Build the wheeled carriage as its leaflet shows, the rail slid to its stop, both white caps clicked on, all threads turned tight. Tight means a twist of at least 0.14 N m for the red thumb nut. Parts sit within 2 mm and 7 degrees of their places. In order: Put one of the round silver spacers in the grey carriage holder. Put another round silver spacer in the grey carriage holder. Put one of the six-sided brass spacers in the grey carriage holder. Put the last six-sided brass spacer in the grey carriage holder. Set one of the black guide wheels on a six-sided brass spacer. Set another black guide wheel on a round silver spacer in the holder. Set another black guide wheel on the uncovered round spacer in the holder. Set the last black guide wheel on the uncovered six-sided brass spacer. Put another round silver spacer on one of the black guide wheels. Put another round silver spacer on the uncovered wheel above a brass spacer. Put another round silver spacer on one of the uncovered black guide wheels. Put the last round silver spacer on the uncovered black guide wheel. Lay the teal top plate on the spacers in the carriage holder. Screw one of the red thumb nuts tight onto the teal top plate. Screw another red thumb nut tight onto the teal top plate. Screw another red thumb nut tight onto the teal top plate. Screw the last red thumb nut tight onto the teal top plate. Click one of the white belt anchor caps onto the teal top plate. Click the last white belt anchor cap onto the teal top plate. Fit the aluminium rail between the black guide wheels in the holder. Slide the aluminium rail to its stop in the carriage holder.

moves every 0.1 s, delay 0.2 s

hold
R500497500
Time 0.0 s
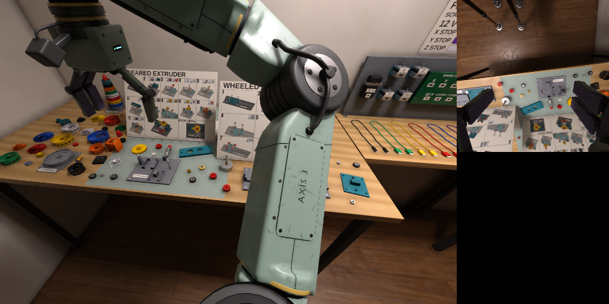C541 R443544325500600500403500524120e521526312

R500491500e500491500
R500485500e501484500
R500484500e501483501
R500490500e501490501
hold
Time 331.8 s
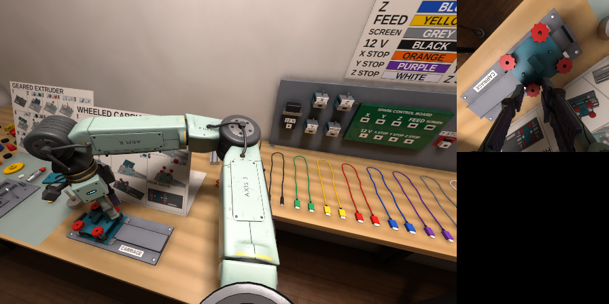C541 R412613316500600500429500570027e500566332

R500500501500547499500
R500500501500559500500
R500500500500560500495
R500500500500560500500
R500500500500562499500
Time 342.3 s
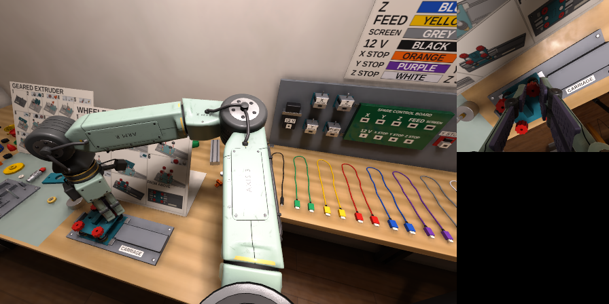C541 R412613316500600500563500422022e502549328

R499499500500507500500
hold
hold
R499499500500499500510
R499500500500494500507
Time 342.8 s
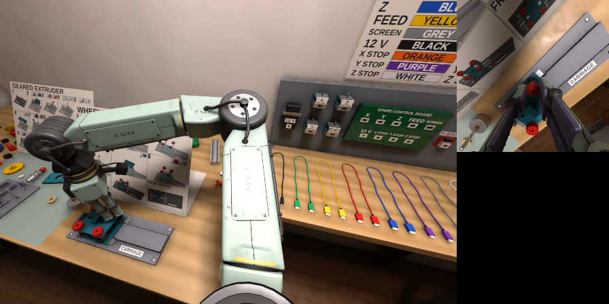C541 R412613316500600500550500413022e501548327

R499500500500476500500
R500500500500457500500
R501500500500447500500e500519506
R500500499500445500500
R500501500500445500500
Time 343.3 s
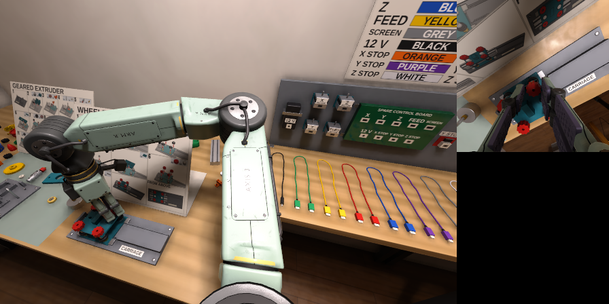C541 R412613316500600500580500440029e501552329

R500500500500444500500
R500500500500443500500
R500500499500444500500
R500500500500445500500e498516504
R500500500500448500486
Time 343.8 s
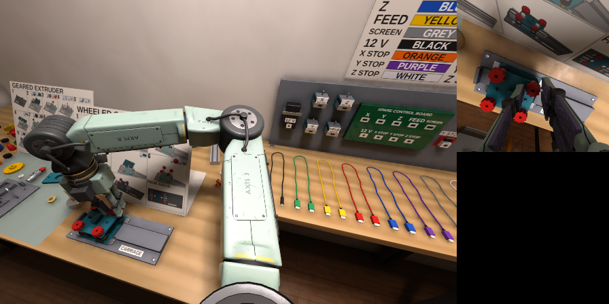C541 R412612316500600500594500534029e500559331

R500500500500467500500
R500501500500491500500
R500500500500520500500
R500500500500542500500
R500500500500552500500
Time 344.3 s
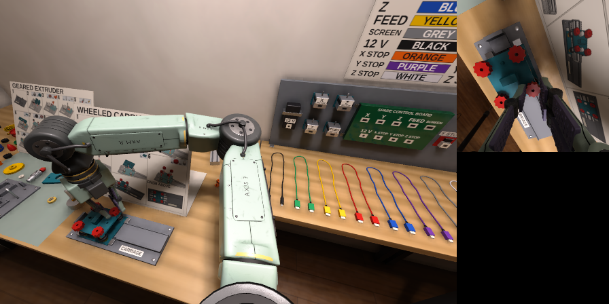C541 R412613316500600500563500578023e500563332

R500500500500555500500
R500500500500555500490e502489497
R500500500500555500500
R500500500500554500500
R499500500500554500500
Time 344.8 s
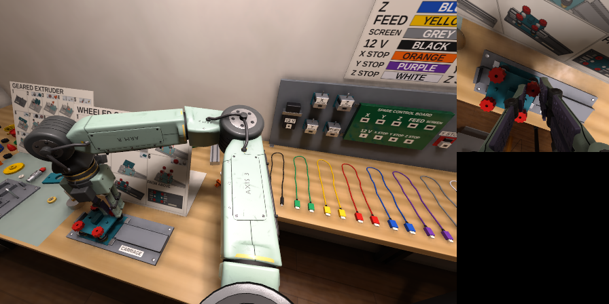C541 R412612316500600500600500498022e501556330

R500500500500546500500
R500500500500538500500
R500500500500528500500
R500500500500522500500e500497499
R500500500500517500500
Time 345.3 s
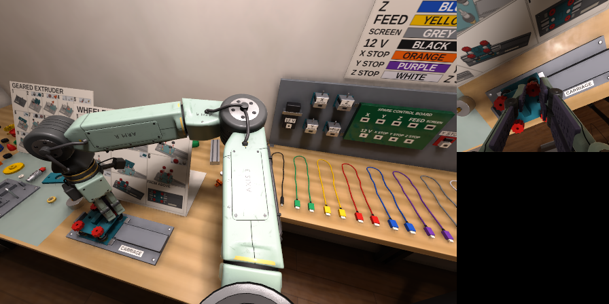C541 R412612316500600500568500427023e501549328

R500500500500513500500
R500500500500508500500
hold
hold
hold
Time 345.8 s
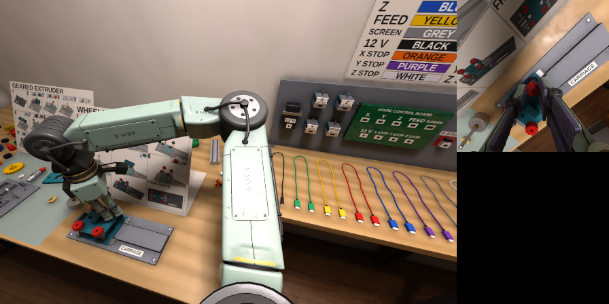C541 R412613316500600500550500414022e502549328

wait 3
R500501500
hold
hold
R500501500499499500510
R500501500499495500507
R500501500500475500500
R500500500500454500500
R500500499500443500500
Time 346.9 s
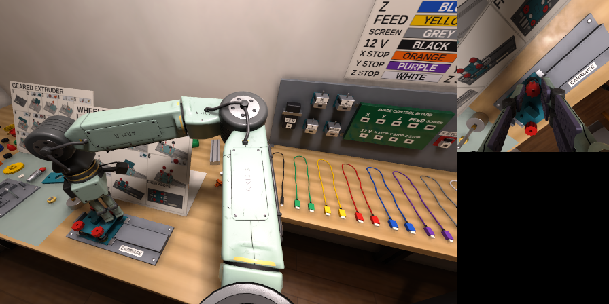C541 R412613316500600500562500422029e502550328

R500500500500443500486
R500500500500464500500
R500500500500490500500
R500500500500521500500e501497499
R500500500500542500500
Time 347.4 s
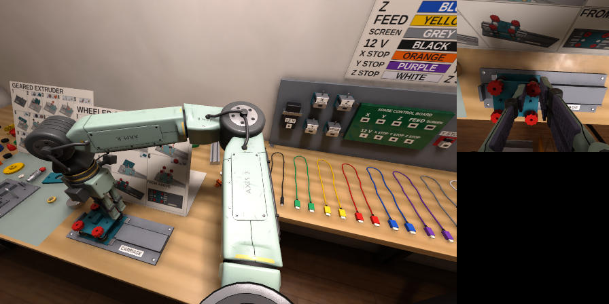C541 R412613316500600500598500480023e501555330

R500500500500545500500
R500500500500539500500
R500500500500530500500
R500500500500523500490
R500500500500517500500
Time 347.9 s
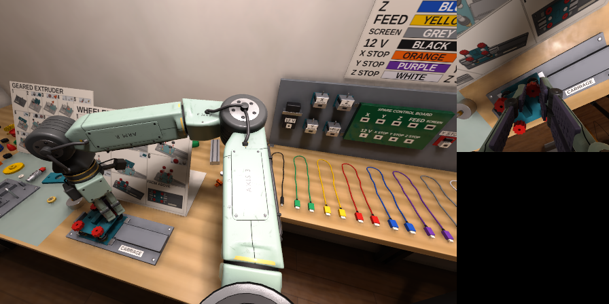C541 R412613316500600500566500425023e502550328

R500500500500513500500
R500499500500508500500
hold
hold
hold
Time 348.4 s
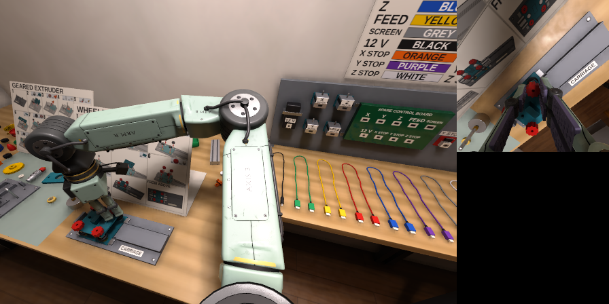C541 R412613316500600500550500413022e502548327

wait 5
R500498499500500500510
R500498499500500500508e499503501
hold
hold
R500496501
R500488500
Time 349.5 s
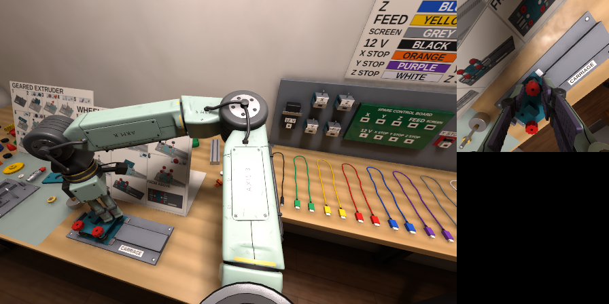C541 R412612316500600500550500414030e502548328

R506477499500498500500
R515466497500495500500
R528460495500492500500
R539459493500489500500
R549462492500486499500e544495490
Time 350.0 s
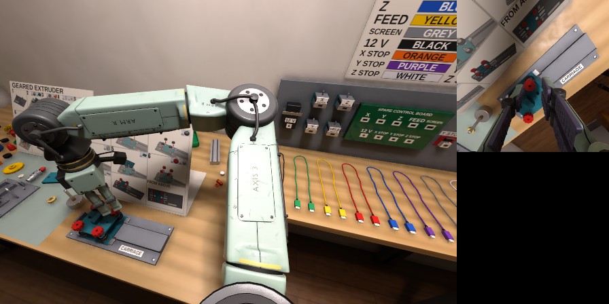C541 R418599315499600500556501417030e508543325

R555465493499483499500e548501489
R557472496499482499500e550509489
R561479501499481499500e552516487
R561487509500481499500e552518484
R561494518500480499500e554513476
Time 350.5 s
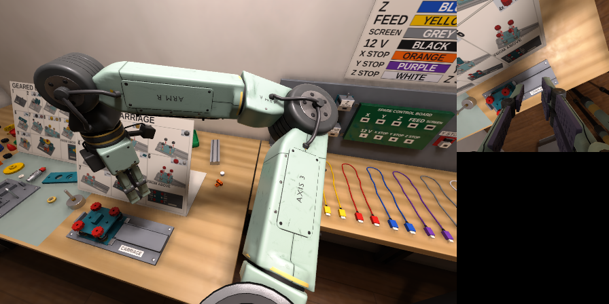C541 R445583312499600500577501436030e533545319

R557499527499479499500e550504469
R555501537499478499500e544499466
R547501545500478499500e531501474
R538500551501479499500e518501484
R532501557500479499500e507501494
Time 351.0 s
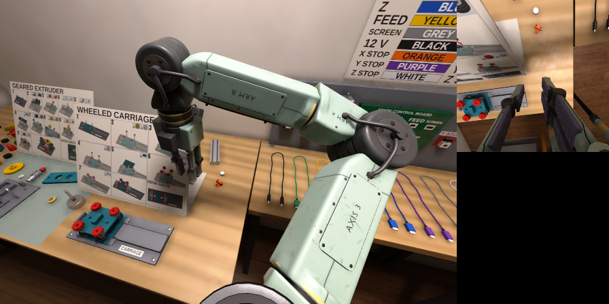C541 R474581327499600500595500468030e557548305

R527502561500479500500e498496500
R520512557501480500500e494505508
R515527551502482499500e495515512
R510545540501483499500e498515509
R506557527501485500500e503518505
